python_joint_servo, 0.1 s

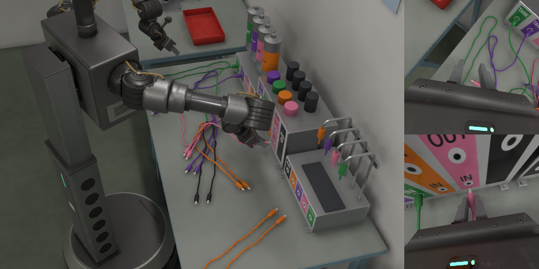R joints 82 50 -124 114 -46 -62 -12, 522 -399 56, 62 -29 -73, -42 -91 0, 15. L joints 94 33 -111 124 -71 -43 -1, 536 221 158, 57 0 -82, 0 -100 0, 34. Torso joints 785. Base. Camera -486 -1296 1420, 44 56 -70, 79 -62 -1
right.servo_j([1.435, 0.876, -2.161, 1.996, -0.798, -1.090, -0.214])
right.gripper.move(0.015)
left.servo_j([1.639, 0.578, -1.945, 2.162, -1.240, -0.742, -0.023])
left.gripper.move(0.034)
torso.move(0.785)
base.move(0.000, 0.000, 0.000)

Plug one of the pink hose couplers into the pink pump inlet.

right.servo_j([1.434, 0.876, -2.158, 1.996, -0.796, -1.089, -0.219])
right.gripper.move(0.000)
left.servo_j([1.638, 0.579, -1.945, 2.160, -1.238, -0.743, -0.026])
